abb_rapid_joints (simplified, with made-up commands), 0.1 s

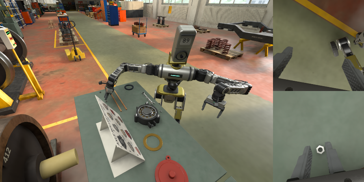R joints 115 111 -111 111 -117 83 60, 305 -590 50, 21 -34 -92, -85 -53 0, 26. L joints 86 67 -70 121 -83 105 23, 360 271 124, 0 0 -100, -53 -85 0, 96. Torso joints 356. Base. Camera 1127 -95 774, -79 -19 -58, -24 97 0
T_ROB_R: MoveAbsJ [114.5,110.8,-110.5,111.2,-117.4,83.3,60.1], v10, fine, tool0;
T_ROB_R: g_MoveTo 26.3;
T_ROB_L: MoveAbsJ [86.1,66.7,-70.1,121.2,-82.6,104.5,22.9], v10, fine, tool0;
T_ROB_L: g_MoveTo 96.0;
Set_torso [355.9];
Set_base [0.0,0.0,0.0];

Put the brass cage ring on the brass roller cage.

T_ROB_R: MoveAbsJ [118.2,109.8,-105.1,111.4,-114.9,91.4,57.3], v300, fine, tool0;
